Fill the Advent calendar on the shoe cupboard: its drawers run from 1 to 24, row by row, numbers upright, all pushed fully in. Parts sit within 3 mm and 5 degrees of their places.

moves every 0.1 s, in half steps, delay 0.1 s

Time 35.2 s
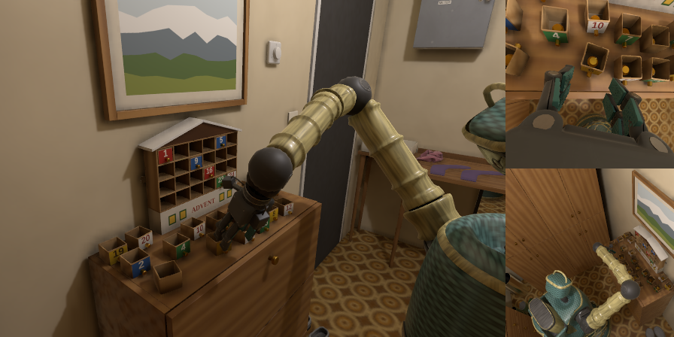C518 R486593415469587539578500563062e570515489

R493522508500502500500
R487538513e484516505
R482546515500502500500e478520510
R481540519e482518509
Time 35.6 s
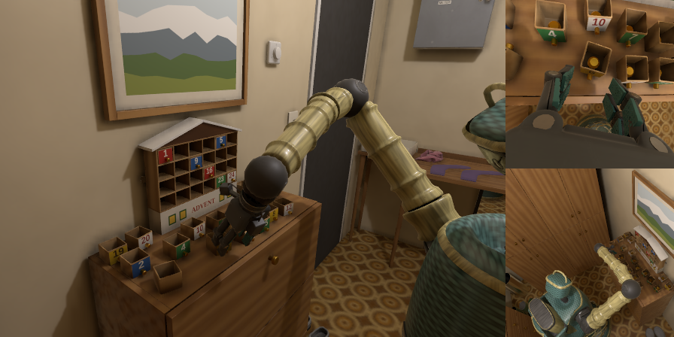C518 R484600418470587539579500562062e568517489

R483528520e489514509
R486516516e495512509
R490506511e498506506
R496500505e501502504
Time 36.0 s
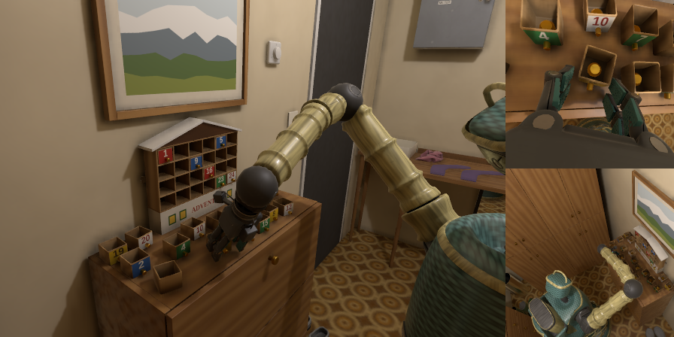C518 R480605422470587539579500561062e565520491

Re499500502
R500500500
R500500500500500500475
hold
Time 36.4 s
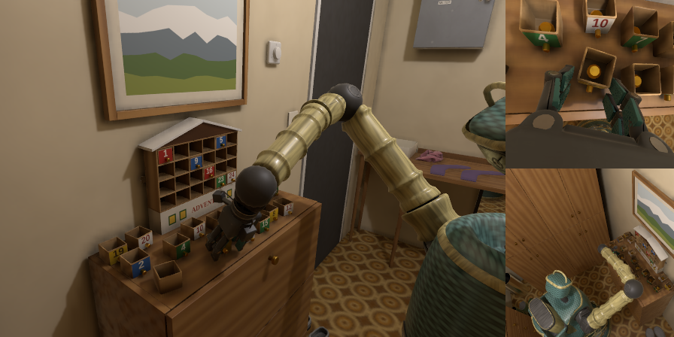C518 R480605422470587539579500562062e565521492

hold
R500500500
hold
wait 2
R500488500
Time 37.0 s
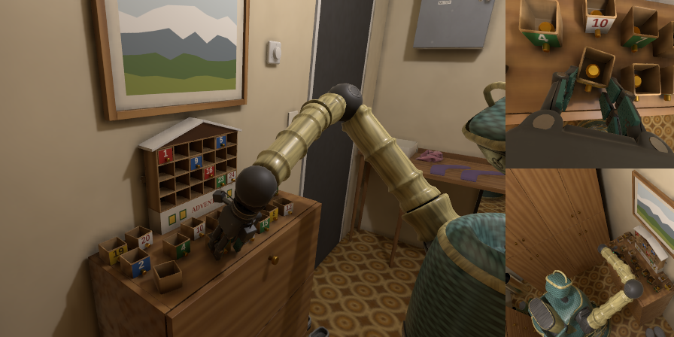C518 R480605422470587539579500562049e565521492

R501474503
R504454512501500503500e525490508
R506438525e536488518
R512432546503498503500e551490532
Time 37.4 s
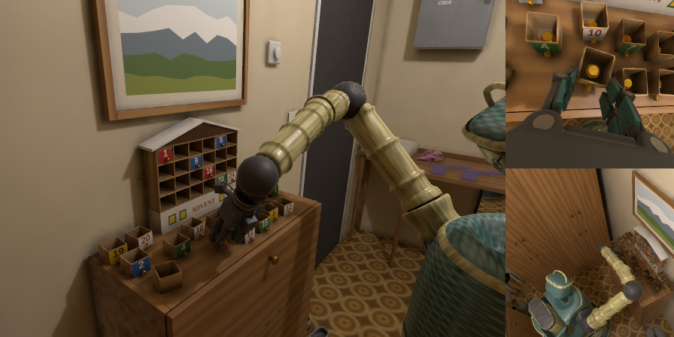C518 R480598424469586540579500562049e568519493

R518432565505496504500e563494544
R521440577505496504500e569500552
R523444583505496504500e571504553
R522448585505496504500e571508553
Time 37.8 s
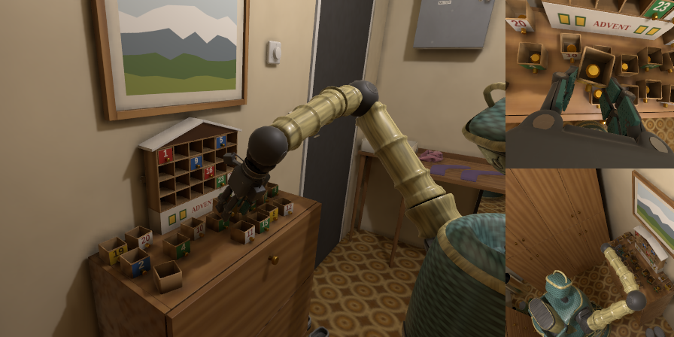C518 R484584438465584541577501564049e581518502

R522448585505496504500e570512551
R523450583505496504500e568514548
R521450583507496504500e567518545
R523448583507496504500e567520545
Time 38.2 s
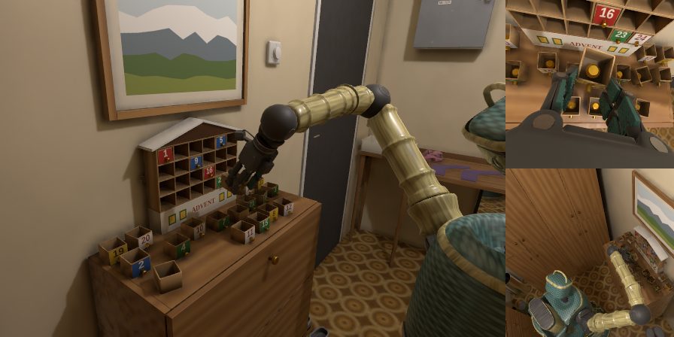C518 R489573457461582542574501567049e597521514

R523450583505496504500e566522543
R523448583505494504500e565524540
R521450583505496504500e559526537
R515454575505496504500e549524529
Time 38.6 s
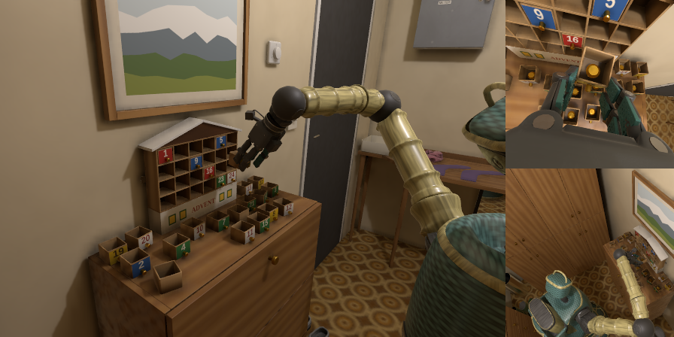C518 R494562476457579543571501570049e611526524

R508462566505498504500e539522523
R499472554505498504500e524516516
R492480544e513510511
R488488530e503506505
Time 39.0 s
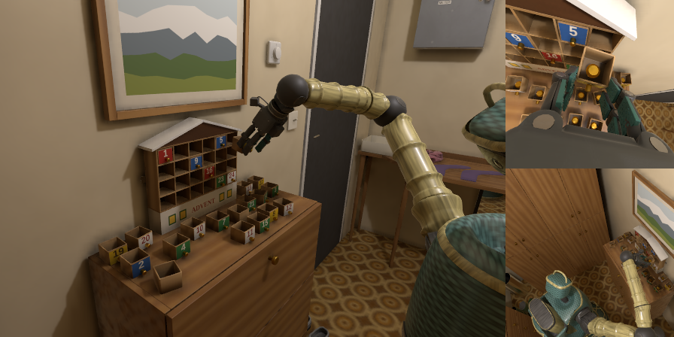C518 R495555490454577544570501572049e619531529

R489496515
R492498506
hold
hold
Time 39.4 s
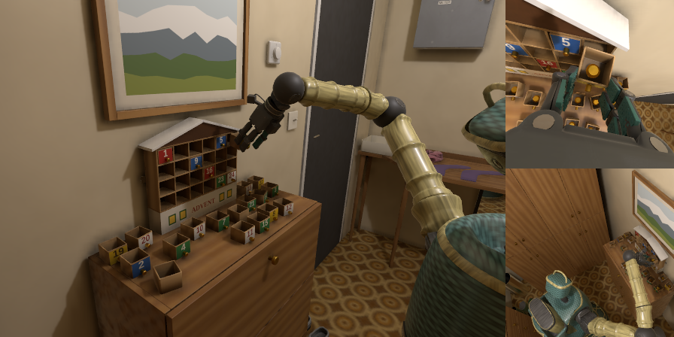C518 R493554493454577544570501571049e619532530

hold
R498500499
R495500503
R494500506499500502500
R493500508
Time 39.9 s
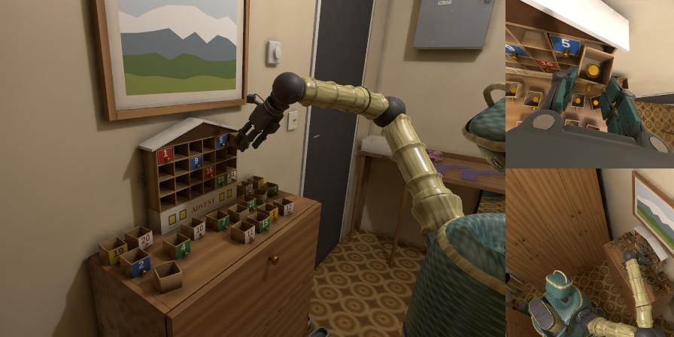C518 R492554493454577544570501571049e619532530

R492502506
R492504499
R493506496
R496508494
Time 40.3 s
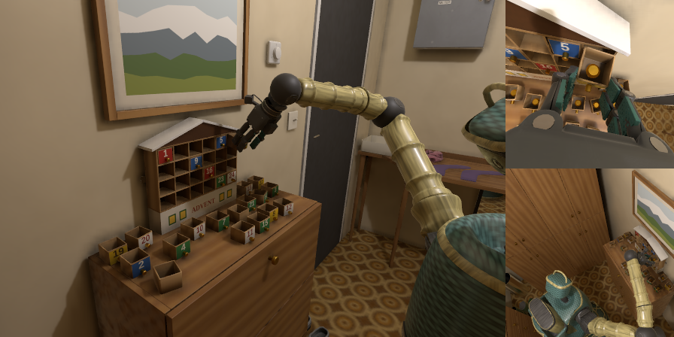C518 R490554494453576544570502571049e618532530

R495506496499498497500
R494500500496494494500
R492498504494492494500
R492498506494490494500
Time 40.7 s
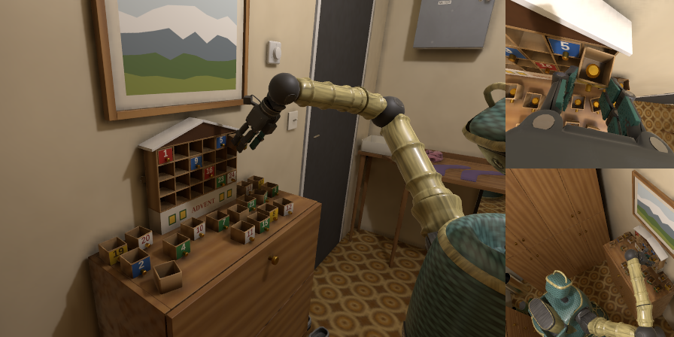C518 R490555495455578543570501572049e618532530

R490498505494490494500
R490496505494490494500
R490496505494490494500
R492496504496490494500
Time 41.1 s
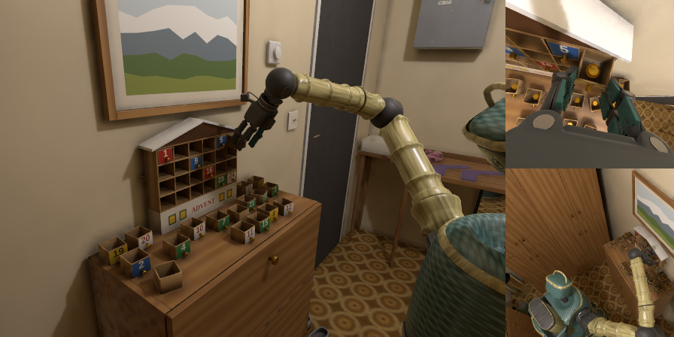C518 R489554497457582537566501575049e617533530

R492496506496492494500
R494496506494492494500
R494496506494492494500
R494496506495492496500
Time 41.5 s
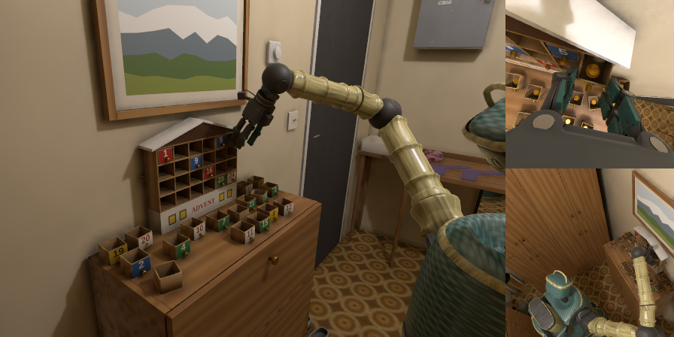C518 R488553498459585532562500579049e616533531

R492496506e492508506
R490498505e491506503
R490500505e492502499
R490498505e494502500
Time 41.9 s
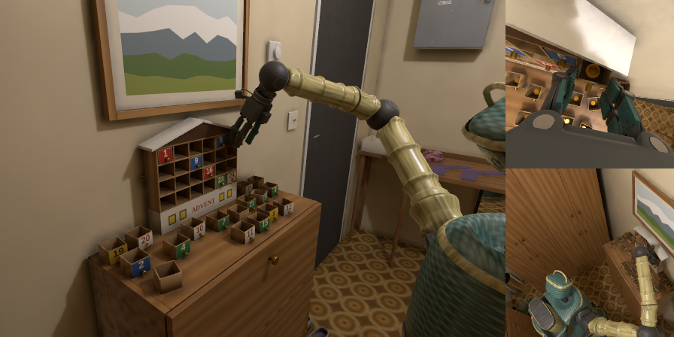C518 R486552500460587530560501580049e615535531

R492498504
hold
R498500499
hold
hold
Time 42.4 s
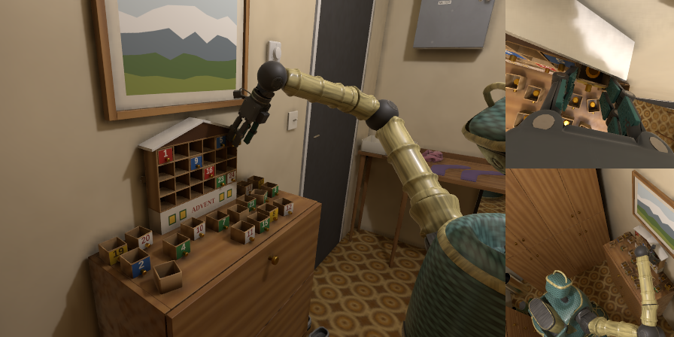C518 R485552501459586529560501580049e614535531

R499498497500500500512
hold
hold
hold
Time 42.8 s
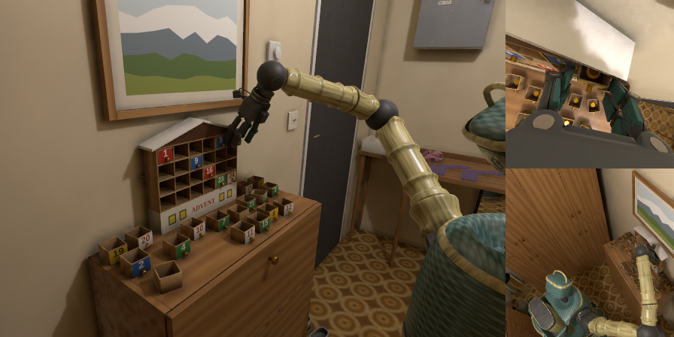C518 R485552501459586530560501580061e614535531

R508502496
R522508484
R529508476
R523504480
